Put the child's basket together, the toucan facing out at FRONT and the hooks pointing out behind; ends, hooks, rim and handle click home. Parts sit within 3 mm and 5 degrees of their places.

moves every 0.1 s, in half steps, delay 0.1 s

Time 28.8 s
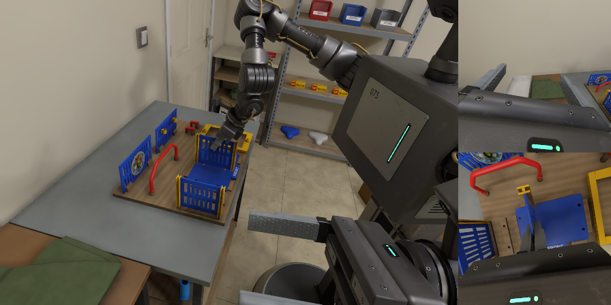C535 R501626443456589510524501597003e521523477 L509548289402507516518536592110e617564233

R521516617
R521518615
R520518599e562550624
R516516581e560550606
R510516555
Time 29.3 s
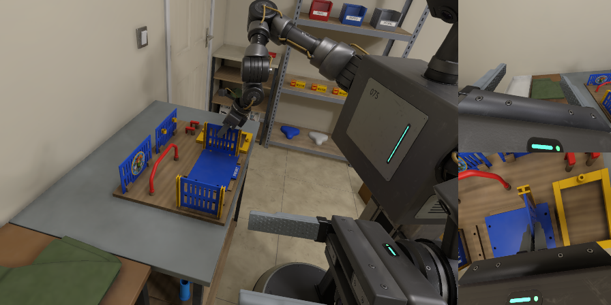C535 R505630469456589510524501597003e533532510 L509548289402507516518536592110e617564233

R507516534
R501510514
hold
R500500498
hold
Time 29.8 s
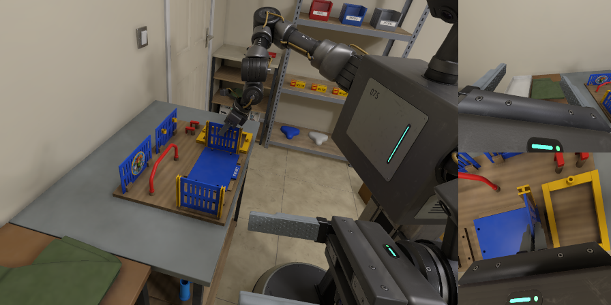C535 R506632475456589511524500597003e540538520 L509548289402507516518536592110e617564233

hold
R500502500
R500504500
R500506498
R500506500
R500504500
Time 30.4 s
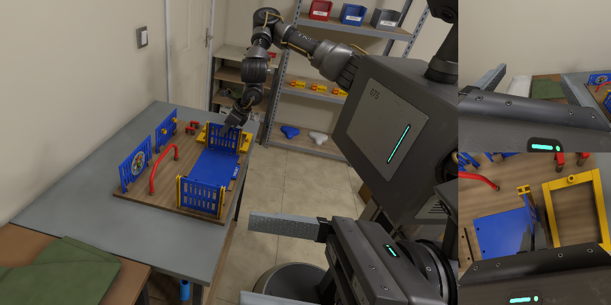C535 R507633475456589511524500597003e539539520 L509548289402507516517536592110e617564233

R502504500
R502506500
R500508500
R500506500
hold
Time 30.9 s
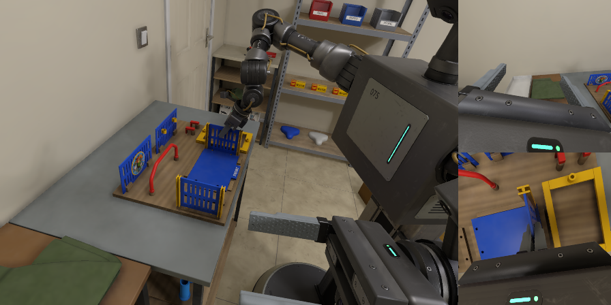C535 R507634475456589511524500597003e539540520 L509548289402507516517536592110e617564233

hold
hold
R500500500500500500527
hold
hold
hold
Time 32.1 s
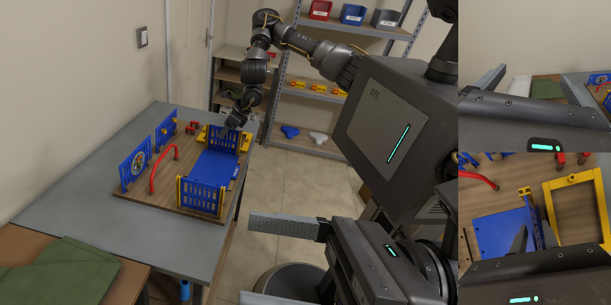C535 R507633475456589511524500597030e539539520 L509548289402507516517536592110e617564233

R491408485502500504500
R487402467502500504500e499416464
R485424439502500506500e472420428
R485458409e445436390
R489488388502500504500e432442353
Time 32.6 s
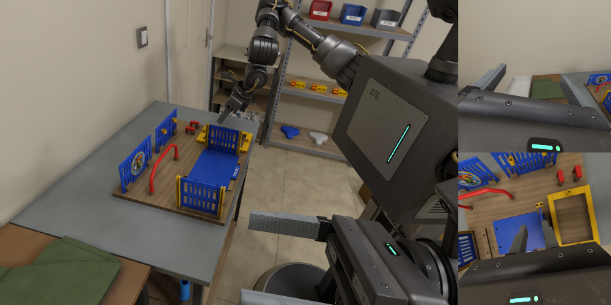C535 R504613470453587511524500597030e540523514 L510548289402507516517536592110e617564233

R493500382502500504500e437448336
R495500384500500506500e452464341
R493498382e462480352
R489500383500500504500
R485502387500500504500
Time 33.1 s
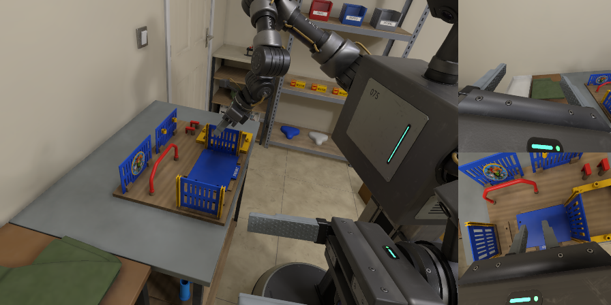C535 R502611442449585512524500597030e526512477 L509548289402507516517536592110e617564233

R485510385500498504500e497492362
R485518387500498504500e504496365
R485524387502500506500
R487528391
R486528401500500504500
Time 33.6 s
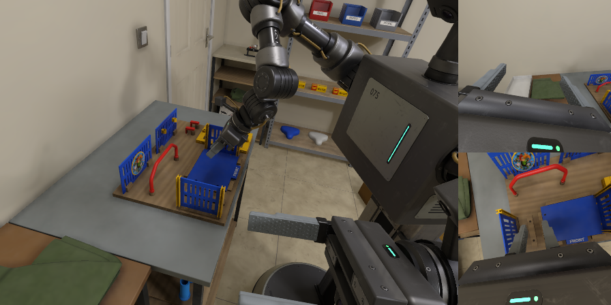C535 R498614414447583514524500597030e524512445 L509548289402507516517536592110e617564233

R487528417
R491522437500498504500
R495514456
R498506474
R499502488
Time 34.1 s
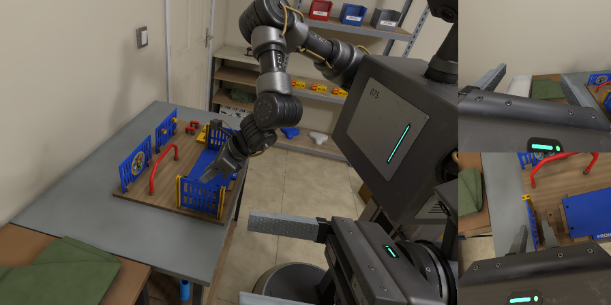C535 R496620395445582514524499597030e525521427 L509548289402507516517536592110e617564233

hold
hold
R500500502
hold
hold
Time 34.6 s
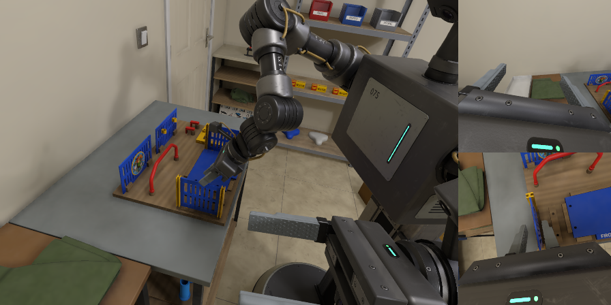C535 R496621394444582514524500597030e525521426 L509548289402507516517536592110e617564233

R494516502
R486532505
R480550506e488536497
R476552506
R482544505
R488530505
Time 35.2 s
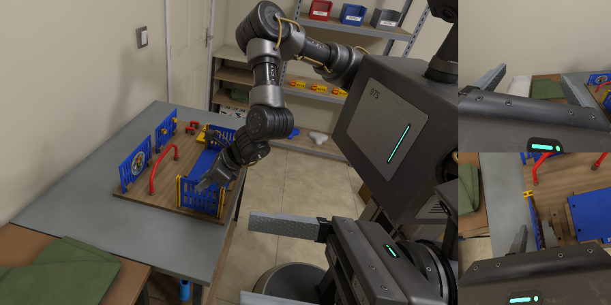C535 R492629394445582514524500597030e523527425 L509548289402507516517536592110e617564233

R496516502
R498506500
hold
R500500500498500500470
hold
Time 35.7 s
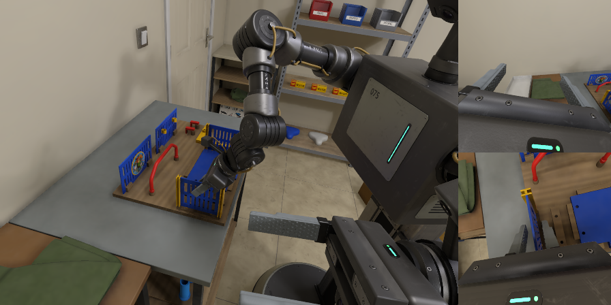C535 R491633395444582514524500597030e522531425 L509548289402507516517536592110e617564233

hold
hold
hold
hold
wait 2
R501484508
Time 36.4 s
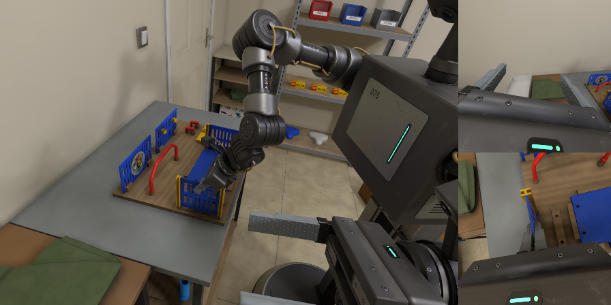C535 R491633395444582513524500597003e522531426 L509548289402507516517536592110e617564233

R503470518
R506462550
R510470581
R512484605e490472581
R513498611e490482583
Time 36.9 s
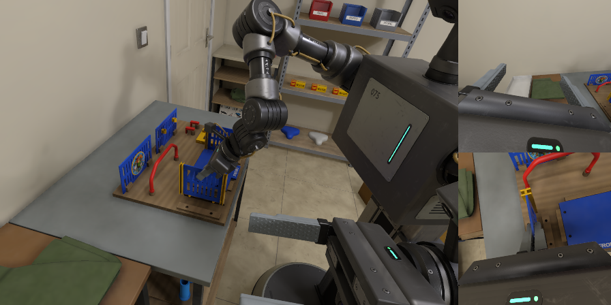C535 R492626405444582513523501597003e521525434 L509548289402507516518536592110e617564233

R512508601e492492575
R511512583
R508516558
R505516534
R501510514
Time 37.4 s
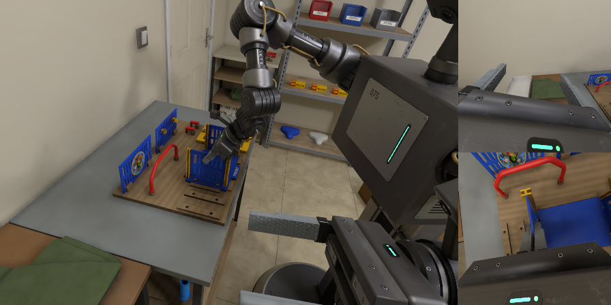C535 R495629426444582513524501597003e519524451 L509548289402507516518536592110e617564233

R500504504
hold
hold
hold
R500502500
R500504500
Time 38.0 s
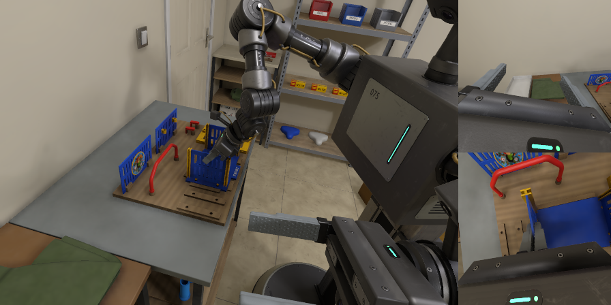C535 R495630427444582513524500597003e518525452 L509548289402507516517536592110e617564233

R502504500
R502504500
R502506500
R500506500
R500506500
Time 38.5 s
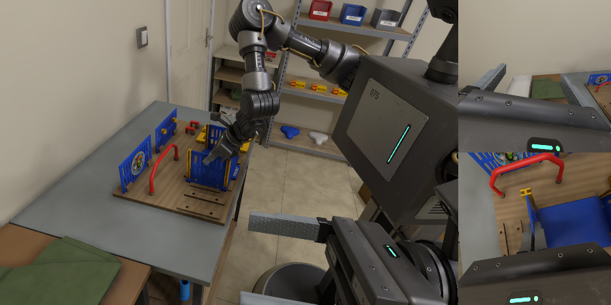C535 R495631427444582513524500597003e518526452 L509548289402507516517536592110e617564233

R500508502
hold
hold
hold
R500500500500500500527
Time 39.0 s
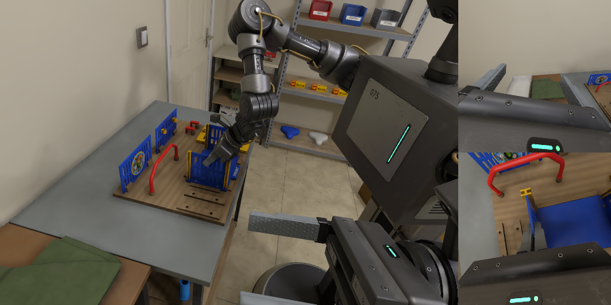C535 R495632427444582513524500597003e518527452 L509548289402507516517536592110e617564233

hold
hold
hold
R500498500
R496488500500496500500e499498518
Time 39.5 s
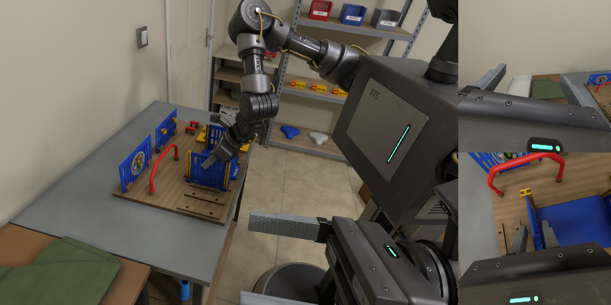C535 R495632427444582513524500597030e518527452 L509548289402507516517536592110e617564233

R490476501500488500500e499500544
R482464501500478500500e503492568
R474458502500470500500e509484584
R466454501500462500500e512494605
R460456501500458500503e515510619
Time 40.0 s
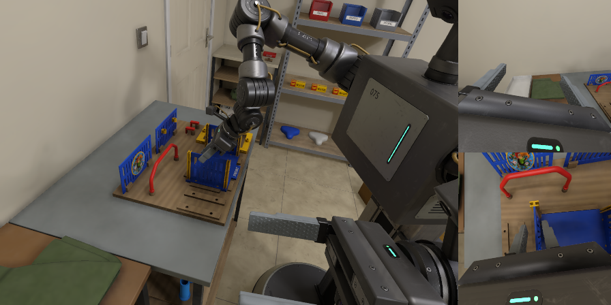C535 R491625427443582505508500600030e518526463 L509548289402507516518536592110e617564233

R456464503500458500500
R452470506500458500500
R448480504500458500500
R446486504500456502500
R444492504500456502500
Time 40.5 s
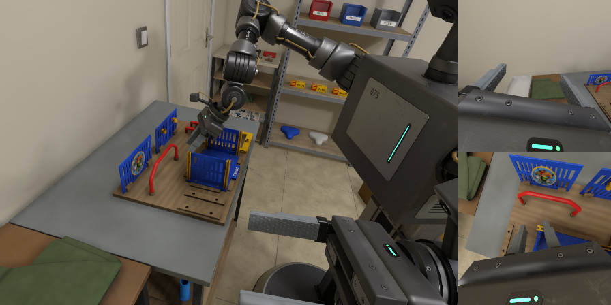C535 R480618427445582486474500597033e523528489 L509548289402507516518536592110e617564233

R440494507500456502500
R440500507500458500500
R440500507500458502500e508516523
R440502507500456502500
R442502505500456502500
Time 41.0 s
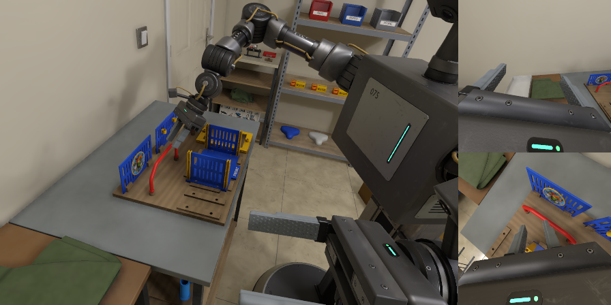C535 R465617429453582467442499581033e526534500 L509548289402507516518536592110e617564233

R442506506500458500500
R442506506500458500500
R442510508500458502500
R444512506500458502500
R446516508500458502500
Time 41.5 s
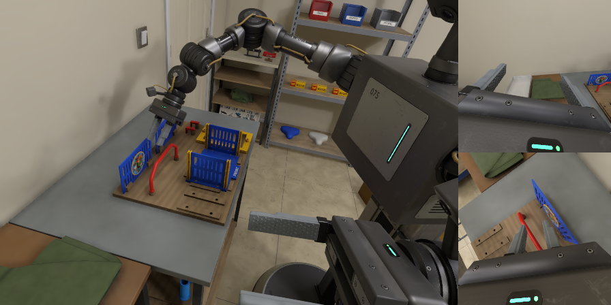C535 R451619431467582453417499556033e524538497 L509548289402507516517536592110e617564233

R446516506500460500500
R452514508500464500500
R460510505500470502500
R472508506500480502500
R480504504500486502500
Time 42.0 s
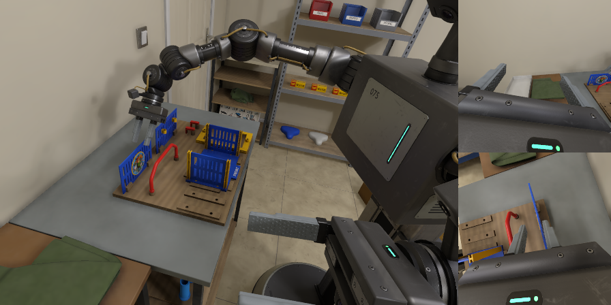C535 R440622432482582445404498528033e517545483 L509548289402507516517536592110e617564233

hold
hold
hold
R498516494
R497532488
R496550480
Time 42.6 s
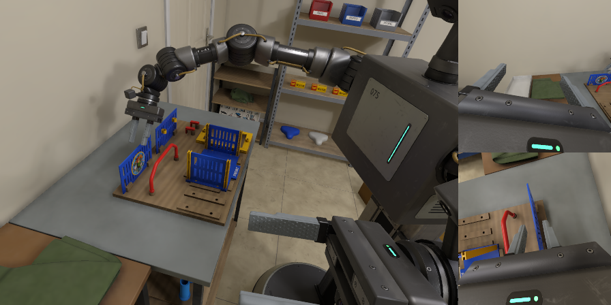C535 R438623432484582445403497524033e516549478 L509548289402507516517536592110e617564233

R494552480
R495546482
R497530488
R500514494
hold
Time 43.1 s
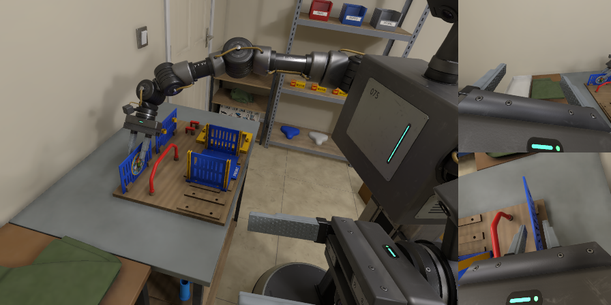C535 R437634428484582445403498524033e514557472 L509548289402507516517536592110e617564233

hold
R500500500500498500467
hold
hold
hold
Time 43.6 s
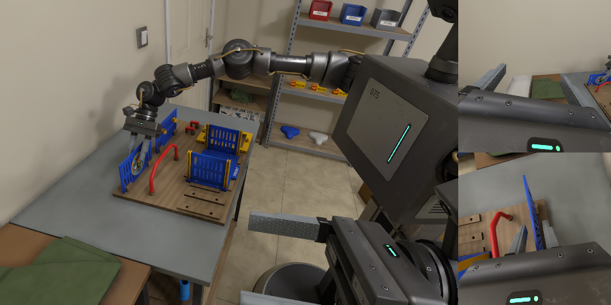C535 R437635428485582444403498524024e514558471 L509548289402507516517536592110e617564233

hold
hold
hold
hold
R500482500
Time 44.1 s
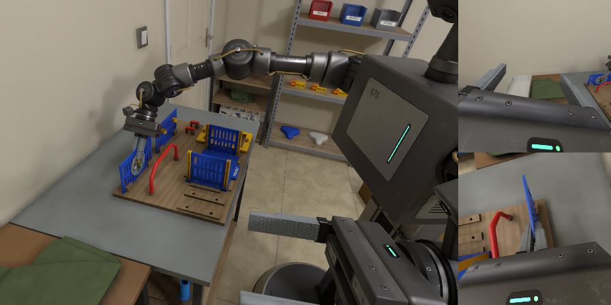C535 R437635428485582445403498524005e514558471 L509548289402507516517536592110e617564233

R502462500
R514444503
R533436505
R553424512500500498500e524424576
R569414515e535422590
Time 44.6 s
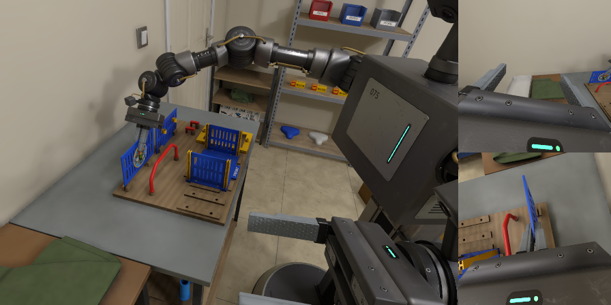C535 R440624428484582445403497524005e515550477 L509548289402507516518536592110e617564233

R579410516
R585408515
R590414517500500498500
R592422519
R600436520500500496500
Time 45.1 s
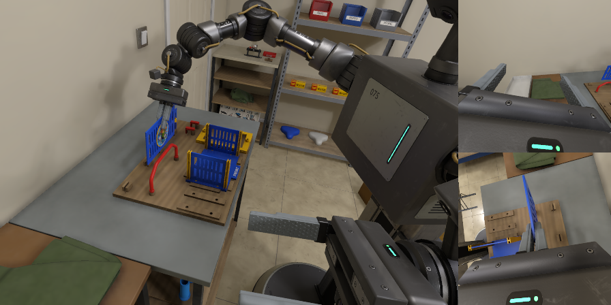C535 R460603432484582445403498524005e526532498 L509548289402507516518536592110e617564233

R608450522
R616472523
R620492523e566492575
R622508525e564502569
R622514525498498496500e563510567
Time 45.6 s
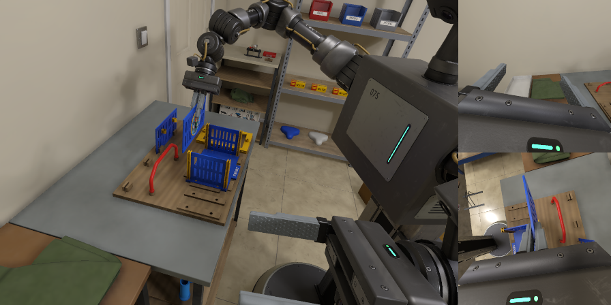C535 R486595437485582445403499524005e541525517 L509548289402507516518536592110e617564233

R620516523
R614518523
R600518520
R583516516
R557516510
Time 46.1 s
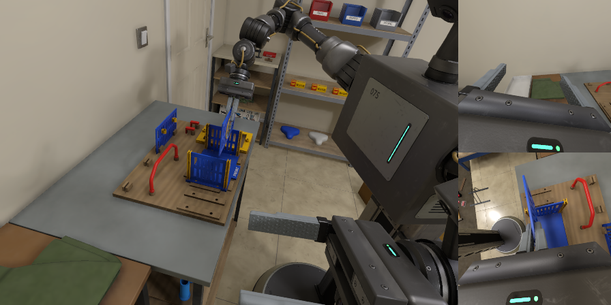C535 R513599442486581444403500524005e556530532 L509548289402507516518536592110e617565233

R535516505500500498500
R514512503
hold
hold
hold
R500500500
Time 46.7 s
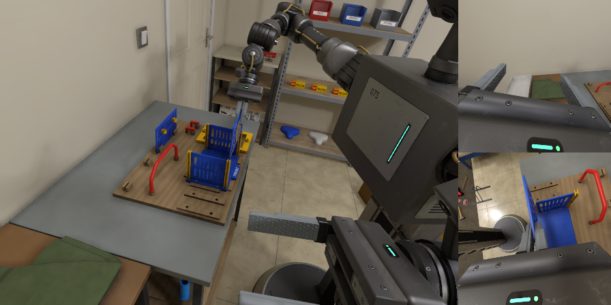C535 R519602443487582444403501524005e560533535 L509548289402507516517536592110e617564233

R500504502
R500506502
R500506500
R500504500
R500506500
R500506500
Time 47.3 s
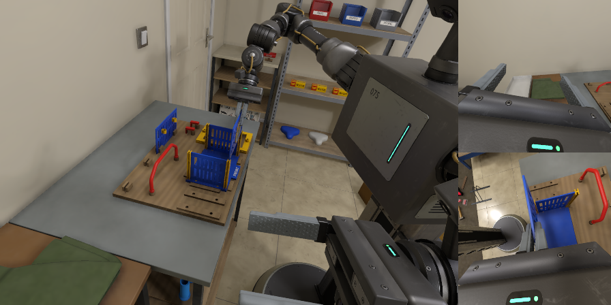C535 R519603444487582444403501524005e560533535 L509548289402507516517536592110e617564233

R502506500
R502504500
hold
hold
hold
